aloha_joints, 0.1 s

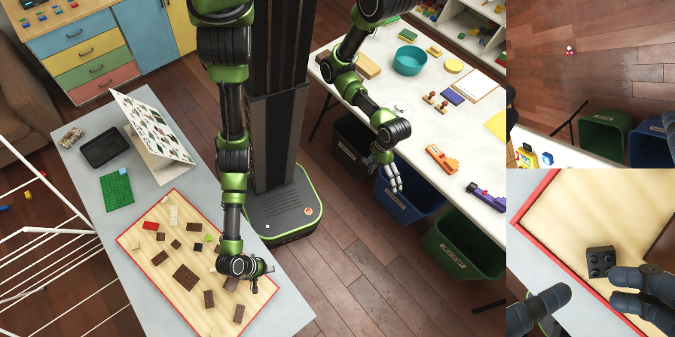R joints 23 13 56 41 -81 68, 488 -315 843, 0 2 -100, -22 -97 -2, 29, tips 0 -24 130, 12 22 130, -12 22 130. L joints 3 -24 126 0 -109 0, 369 235 1033, 55 3 -84, -83 -5 -55, 126, tips 0 75 145, 12 -74 147, -12 -73 147. Torso joints 840. Base. Camera 710 -360 2107, -46 13 -88, 34 94 -3
[0.051, -0.417, 2.199, 0.001, -1.898, 0.003, 1.00, 0.000, 0.075, 0.145, 0.012, -0.074, 0.147, -0.012, -0.073, 0.147, 0.404, 0.224, 0.976, 0.717, -1.408, 1.192, 0.23, 0.000, -0.024, 0.130, 0.012, 0.022, 0.130, -0.012, 0.022, 0.130, 0.840, 0.000, 0.000, 0.000]

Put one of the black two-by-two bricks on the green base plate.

[0.052, -0.420, 2.198, 0.001, -1.894, 0.002, 1.00, 0.000, 0.075, 0.145, 0.012, -0.074, 0.147, -0.012, -0.073, 0.147, 0.405, 0.222, 0.980, 0.717, -1.410, 1.192, 0.23, 0.000, -0.024, 0.129, 0.012, 0.022, 0.130, -0.012, 0.022, 0.130, 0.840, 0.000, 0.000, 0.000]
